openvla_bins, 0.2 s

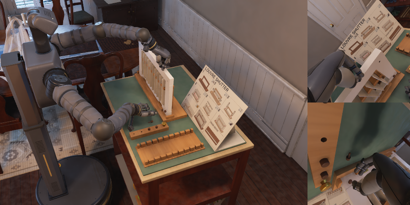R 1 62 1701, 91 5 41, -41 2 91, 20, tips 15 29 124, 24 65 125, 6 65 125, -10 40 66, -21 39 60. L 53 -188 1629, 3 78 63, -100 1 3, 0, tips 9 -43 123, 19 -45 124, 6 -44 67, -10 -41 59, -22 -40 54. Base. Camera 1191, -1 -78 -63

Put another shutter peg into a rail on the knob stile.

124 131 125 127 120 155 58 128 128 128 128 128 128 128 128 128 128 128 128 128 128 128 128 128 128 128 128 128 0 128 128 128 128 128 128 128 128 128 128 128 128 128 128 128 128 128 128
